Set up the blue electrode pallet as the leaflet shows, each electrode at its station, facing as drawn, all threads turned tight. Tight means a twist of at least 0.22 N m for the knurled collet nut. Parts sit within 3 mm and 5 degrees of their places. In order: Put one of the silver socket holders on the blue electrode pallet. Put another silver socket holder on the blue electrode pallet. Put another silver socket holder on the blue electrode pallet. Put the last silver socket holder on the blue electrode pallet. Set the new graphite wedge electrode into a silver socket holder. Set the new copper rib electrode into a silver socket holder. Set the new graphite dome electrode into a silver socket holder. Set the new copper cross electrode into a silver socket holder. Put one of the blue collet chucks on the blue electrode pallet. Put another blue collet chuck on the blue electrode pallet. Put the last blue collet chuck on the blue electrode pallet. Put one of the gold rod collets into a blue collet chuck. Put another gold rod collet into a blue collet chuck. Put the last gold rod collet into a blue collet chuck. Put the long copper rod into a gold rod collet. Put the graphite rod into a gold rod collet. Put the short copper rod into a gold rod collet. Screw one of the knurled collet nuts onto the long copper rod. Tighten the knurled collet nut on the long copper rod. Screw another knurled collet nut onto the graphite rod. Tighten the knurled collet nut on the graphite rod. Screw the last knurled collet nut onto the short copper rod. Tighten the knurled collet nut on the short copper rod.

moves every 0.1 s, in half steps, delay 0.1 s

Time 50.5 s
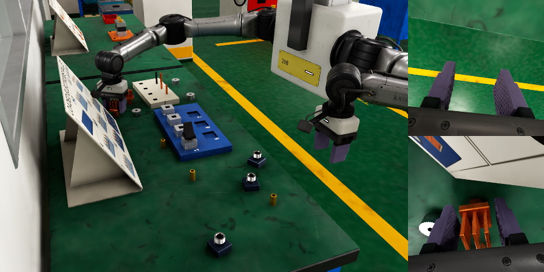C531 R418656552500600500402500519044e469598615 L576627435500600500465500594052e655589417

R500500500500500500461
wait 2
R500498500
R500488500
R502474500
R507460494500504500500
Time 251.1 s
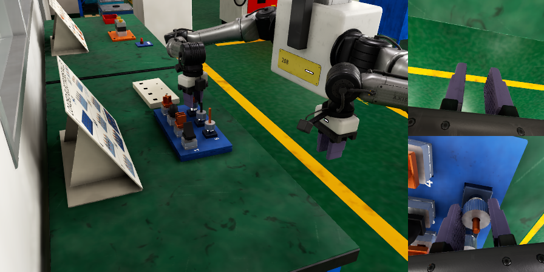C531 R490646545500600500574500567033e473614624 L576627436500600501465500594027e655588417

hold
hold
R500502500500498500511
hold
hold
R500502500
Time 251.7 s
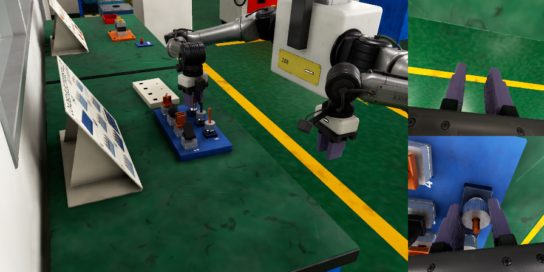C531 R490646545500600500575500567038e473614624 L575627436500600501465500594027e655588417

R500500500500492500500
R500500500500454500500
R500500500500412500500e497484503
R500500500500392500500
R500498500500388500500
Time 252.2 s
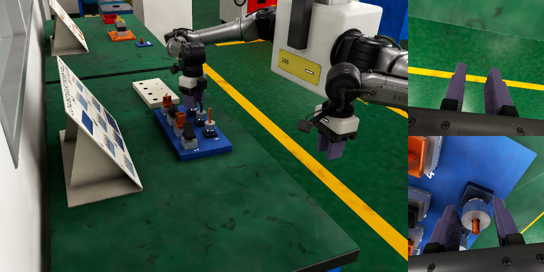C531 R490646545500600500549500587044e473613624 L576627436500600501465500594027e655588417

R500500500500388498500
R500500498500388498500
R500500498500388500500
R500500500498386500500e497482503
R500500500500386500500
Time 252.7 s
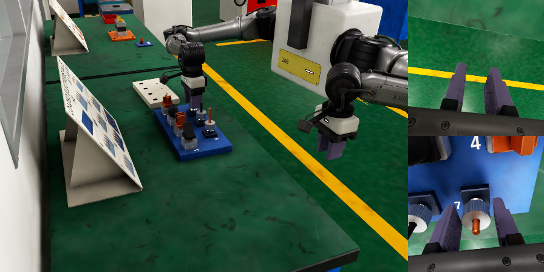C531 R490646545501600500451500587044e472610624 L576627436500600501465500594027e655588417

R500498502500388500500
R500498500500388500500
R500500500500388500500
R500500500500388500500
R500500500500388500500
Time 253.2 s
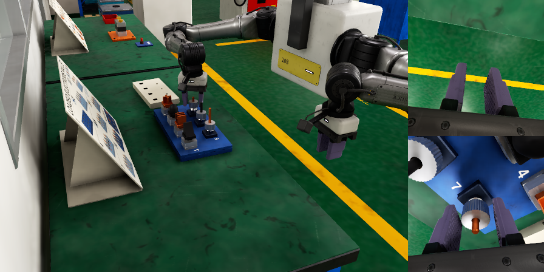C531 R490646545501600500400501501044e472607624 L576627436500600501465500594027e655588417

R500500500500386500500
R500500500500386500500e498486498
R500500500500388500500
R500500500500388500500
R500500500500388498500
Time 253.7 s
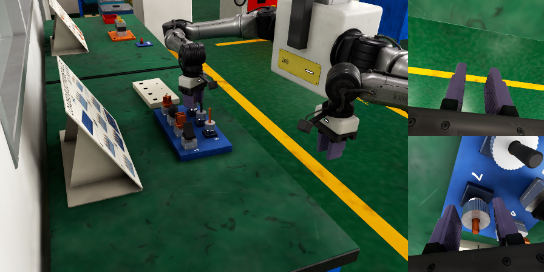C531 R490646545500600501448501414044e471604624 L575627436500600501465500594027e655588417

R500500500500386498500
R500500500498388500500
R500498500498388500500e498486502
R500498500500386500500
R498500500500386500500
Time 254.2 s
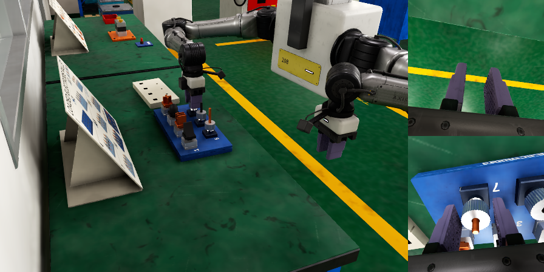C531 R490646545500600500547500412044e471602624 L576627436500600501465500594027e655588417

R500500500500388500500
R500500500500396500460
R500500500500434500460
R500500500500474500460
hold
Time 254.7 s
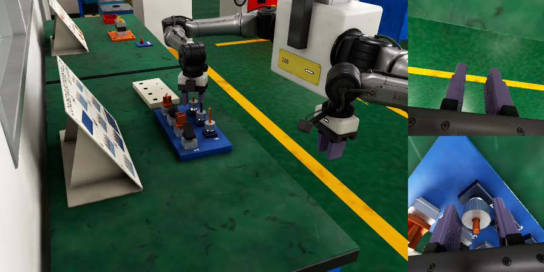C531 R490646545500600500599500483044e471601624 L576627436500600501465500594027e655588417

R500500500500500500462
hold
R500500500500510500500
R500500500500550500500
R500500500500594500500e500502500
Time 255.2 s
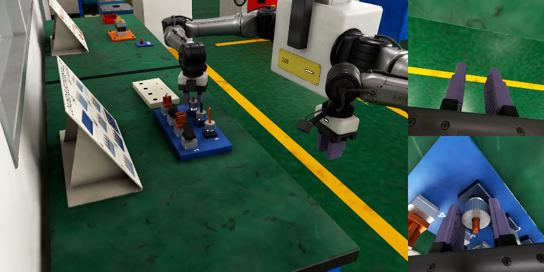C531 R490646545500600500598500483033e471601624 L576627436500600501465500594027e655588417

R500500500500618500500
R500500500500622500500
R500500500500622500500
R500500500500622500500
R500500500500622500500e500504502
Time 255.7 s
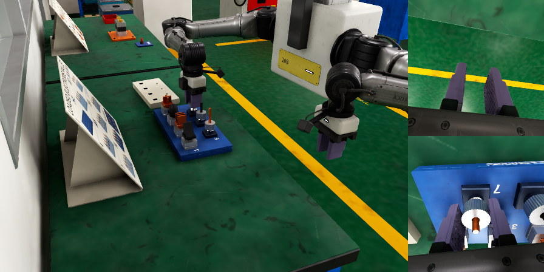C531 R490646545500600501538500408033e471603624 L576627436500600501465500594027e655588417

R500500500500622500500
R500500500500622500500
R500500500500620500500
R500500500500620500500
R500500500500622500500
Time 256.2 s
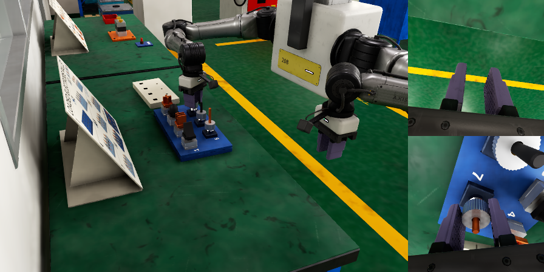C531 R490646545501600500434500425033e471605624 L576627436500600501465500594027e655588417

R500500500500622500500e502504498
R500500500500622500500
R500500500500622500500
R500500500502622500500
R500500500500622500500
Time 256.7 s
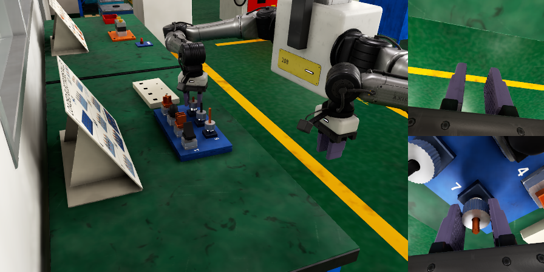C531 R490646545500600500404500527033e472608624 L576627436500600501465500594027e655588417

R500500500500622500500e502508500
R500500500500622500500
R500500500500622500500
R500500500500622500500
R500500500500620500500
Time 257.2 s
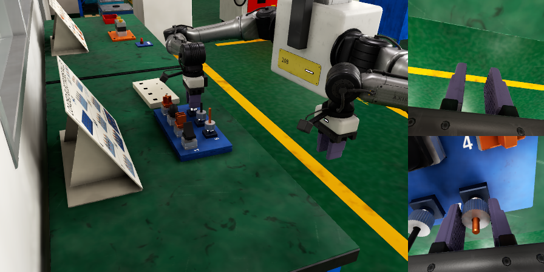C531 R490646545500600500483500598033e473611624 L576627436500600501465500594027e655588417

R500500500500622500500e502508498
R500500500500614500500
R500500500500572500500
hold
R500500500500504500500
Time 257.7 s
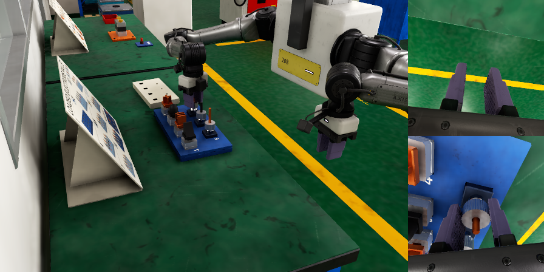C531 R490646545500600500571500570033e473614624 L576627436500600501465500594027e655588417

hold
R500500500500500500511
hold
hold
hold
hold
